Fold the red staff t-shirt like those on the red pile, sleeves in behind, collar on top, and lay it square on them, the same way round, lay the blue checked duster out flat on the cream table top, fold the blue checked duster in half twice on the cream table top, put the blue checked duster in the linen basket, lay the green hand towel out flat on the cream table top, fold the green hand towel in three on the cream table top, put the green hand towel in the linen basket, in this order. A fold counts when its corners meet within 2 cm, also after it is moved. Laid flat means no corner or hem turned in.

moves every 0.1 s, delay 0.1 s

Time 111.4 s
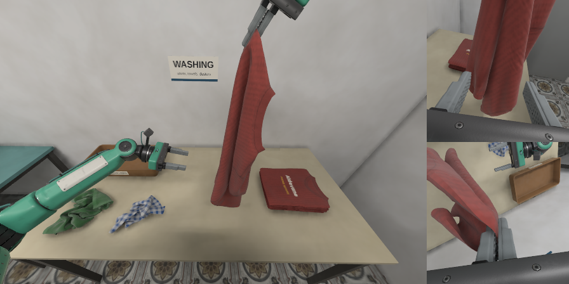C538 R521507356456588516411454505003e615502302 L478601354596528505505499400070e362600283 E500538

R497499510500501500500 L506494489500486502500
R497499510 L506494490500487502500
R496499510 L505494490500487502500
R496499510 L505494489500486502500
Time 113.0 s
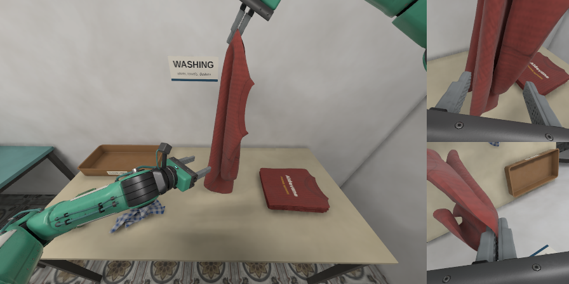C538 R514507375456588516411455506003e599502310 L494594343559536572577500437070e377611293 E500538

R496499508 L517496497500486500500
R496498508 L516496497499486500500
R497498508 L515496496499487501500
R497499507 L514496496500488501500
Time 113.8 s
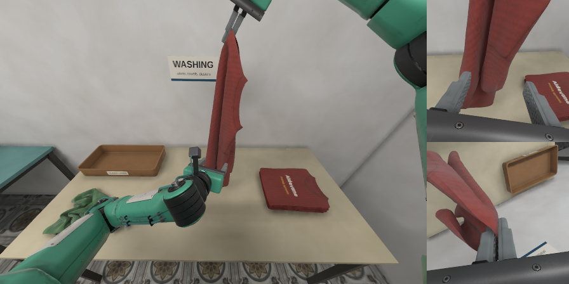C538 R511507383456588516411454506003e592503314 L505591341530537588595500468070e414622309 E500538

R499498498
hold
hold
hold
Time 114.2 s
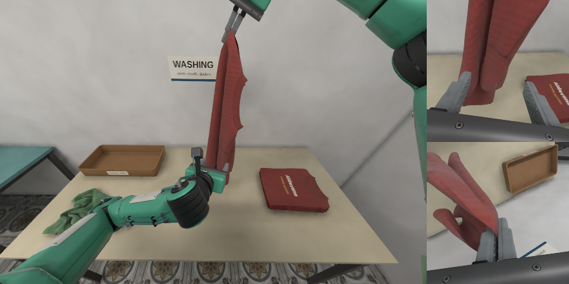C538 R510507383456588516411454506003e592503314 L506591341529537588595500469070e415622309 E500538

L500500499
hold
hold
L499499499
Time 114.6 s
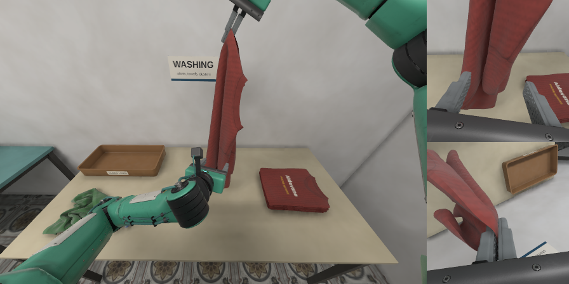C538 R510507383456588516411454506003e592503314 L506591341529537588595500469070e415622309 E500538

hold
L500499499
hold
hold
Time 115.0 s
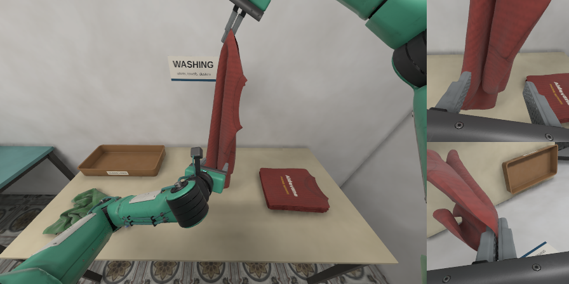C538 R510507383456588516411454506003e592503314 L506591341529537588595500469070e415622309 E500538

hold
L503501504500500500494e498497502
L506504511501499500500
L509506519501498500500
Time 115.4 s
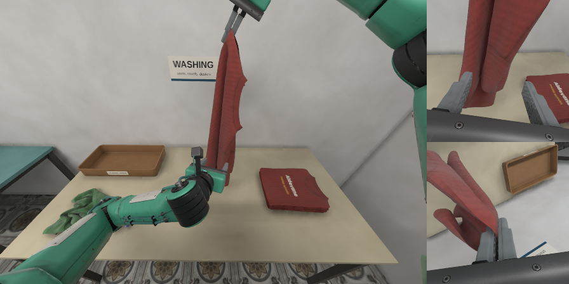C538 R510507383456588516411454506003e592503314 L506592342529537588595500469064e415622309 E500538

L511508523501498500500
L512508524502498500500
L512508524502498499500e505499502
L511508525501498499500e504498503
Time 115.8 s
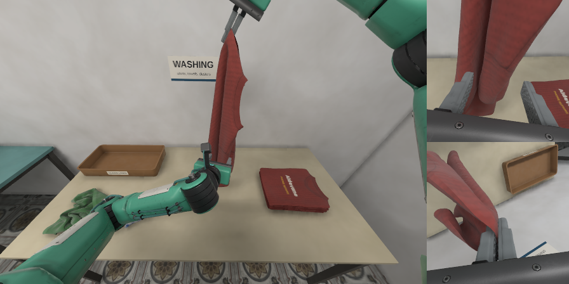C538 R510507383456588516411455506003e591502314 L511595352526536590596501472064e417622310 E500538

L509509525e503498502
L507509524e501498502
L506508522501500500500e500498502
L504506517
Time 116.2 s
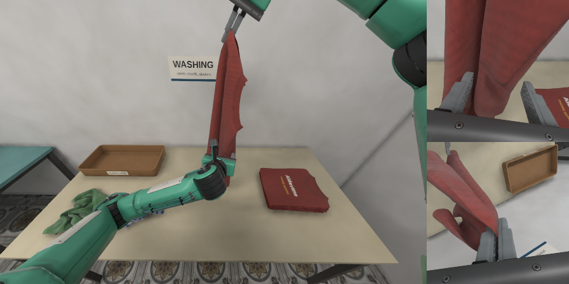C538 R510507383456588516411454506003e592503314 L515599363524535591597500474064e419621311 E500538

L503504512
L502501506
hold
hold
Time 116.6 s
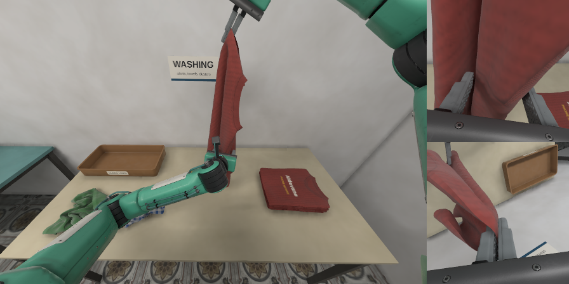C538 R510507383456588516411454506003e592502314 L517602370524534591597500474064e419621311 E500538

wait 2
L499499498500500500460
L499499498500500500460
L500499499500500500460
L500499499500500500490
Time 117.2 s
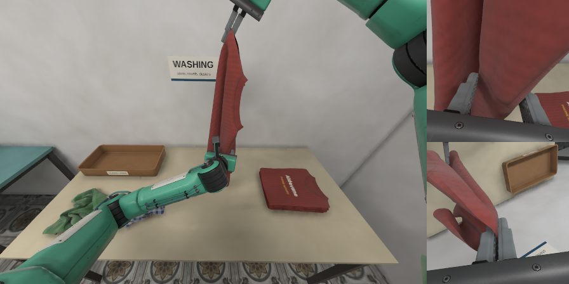C538 R510507383456588516411454506003e592502314 L517601369524534591597500474041e419621311 E500538

L500499499500500500490
L500499499500500500490
L500499498500500500490
L499499498500500500492
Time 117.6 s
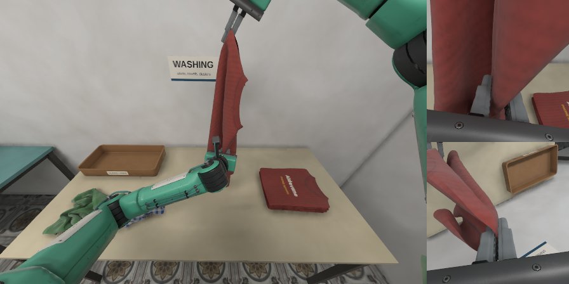C538 R510507383456588516411454506003e592502314 L517602370524534591597500474017e419621311 E500538

L499499499500500500491
L500499499500500500495
hold
hold
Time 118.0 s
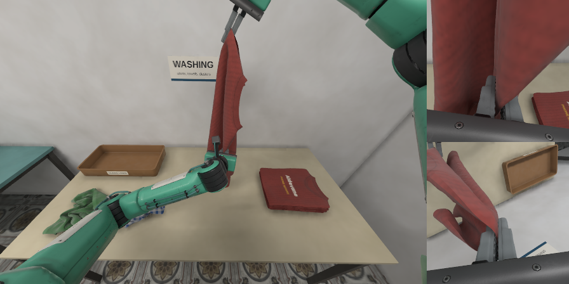C538 R510507383456588516411454506003e592502314 L517602370524534591597500474003e419621311 E500538

hold
hold
hold
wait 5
R505498499500504500500 L494491500500501503500
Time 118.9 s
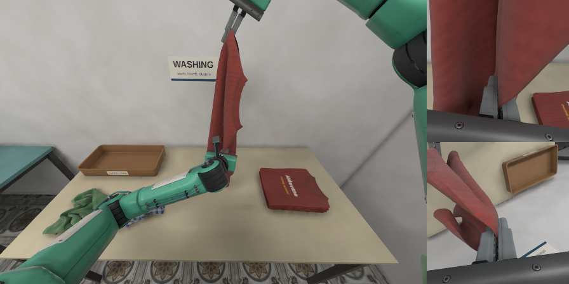C538 R510507383456588516411454506003e592502314 L517602369524535591597500474003e419621311 E500538

R512497500500508500500 L487482502500502507500
R519496500500512501500e512496493 L481474503500503510500
R523495500499515501500e515495490 L477470504500504512500e480469515
R525494500499516501500e514495491 L475466505499505514500
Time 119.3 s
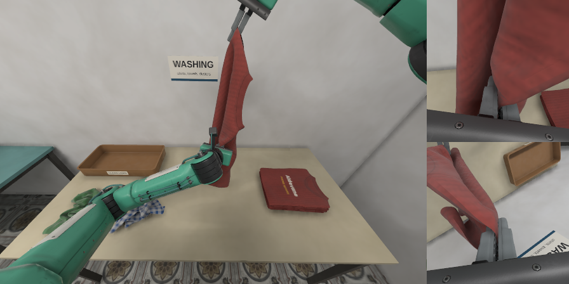C538 R515507384458588521412454515003e596501311 L512595371524537590595509471003e416615314 E500538

R525495501499517500500e512496492 L474466506499505514500
R524495502500517500500e511496492 L474467506499504514500
R524495501500516500500e511497492 L474466506500504514500
R525496501499516500500e510497492 L474466505500504514500
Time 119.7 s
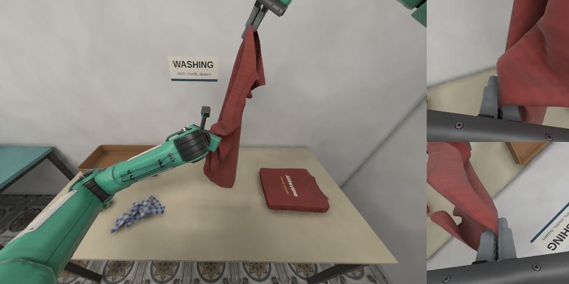C538 R527505385464588531420454539003e602499307 L500580374521543588588530464003e407600320 E500538

R525496501499517501500e509497492 L475466505499504514500
R524497501499517501500e508497492 L476467506499504514500
R523499500500516500500e508498492 L478468506499505514500
R522502500500516500500e509499493 L480469507499505514500
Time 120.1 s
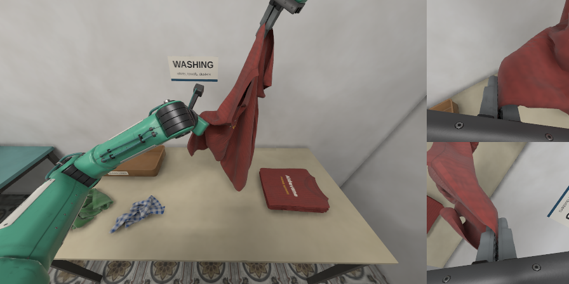C538 R538504386471588538433454558003e608498302 L489566377517548586577547458003e399586323 E500538

R521504501501516501500e511501493 L482470507499505513500
R520505501503514503500e513502492 L484471507498506514500
R519507502504513504500 L486473506497507514500
R518508502505513504500 L488473507497507514500
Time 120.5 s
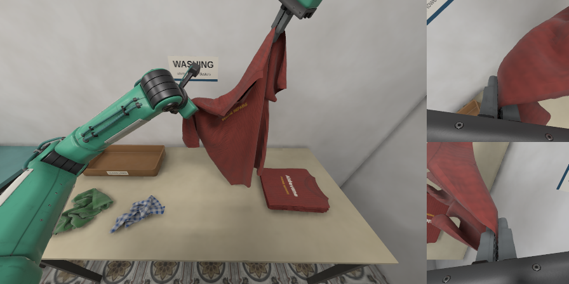C538 R547506388478586546449450570003e614497298 L482553380514554583562561450003e395572323 E500538

R517510501506514503500 L489474508497507514500
R516512501506514503500 L490475508497507514500
R516513501505513504500 L490475507496507514500
R515514502505513504500e513505493 L491476508496507514500
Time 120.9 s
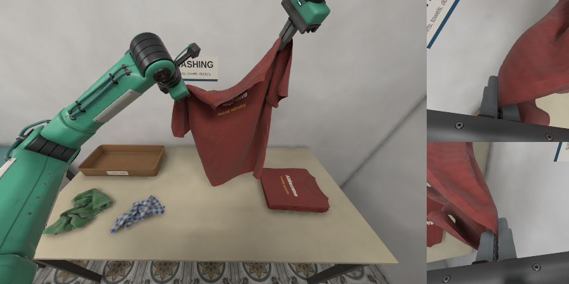C538 R554511389484581556467442574003e621499293 L477543384511560579542569441003e394560324 E500538

R516514502505513504500e511503492 L491476508497508514500
R516513501505513503500 L491476508497508514500
R515513500506513503500 L491475507497507514500
R514512501505513503500 L491476507497506514500
